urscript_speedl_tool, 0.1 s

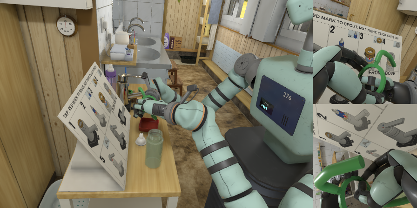R -18 334 557, 14 -35 -93, -60 71 -36, 0, tips 14 31 91, 16 46 92, 5 38 53. L -2 315 571, -18 41 90, 98 10 15, 54, tips 13 -5 105, 18 -72 105, 3 -72 106. Base. Camera 521, 4 48 88, 100 -7 0

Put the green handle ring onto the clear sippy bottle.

speedl(in_tool([0.003, -0.002, -0.015, 0.00, 0.00, 0.00]), a=5) # right
rq_move(253) # right
set_thumb([-0.001, -0.010, 0.001]) # right
set_index([-0.001, 0.019, 0.003]) # right
set_middle([0.000, 0.000, 0.000]) # right
speedl(in_tool([0.000, 0.000, 0.000, 0.00, 0.00, 0.00]), a=5) # left
rq_move(130) # left
set_thumb([0.000, 0.000, 0.000]) # left
set_index([0.000, 0.000, 0.000]) # left
set_middle([0.000, 0.000, 0.000]) # left
set_base([0.000, 0.000, 0.00])
